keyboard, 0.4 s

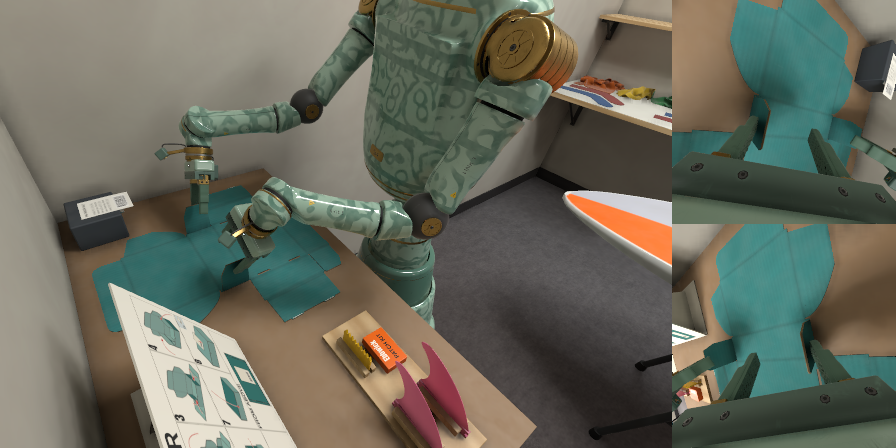R -307 559 729, 4 85 -53, -54 46 70, 70. L -188 558 570, -52 84 17, -54 -48 70, 70. Base. Camera 1422, 5 62 78, 100 -8 0

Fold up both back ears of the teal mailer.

R> d24 f35 s30 k3 l2 x1 L> a24 f34 w31 i2 j2 x1
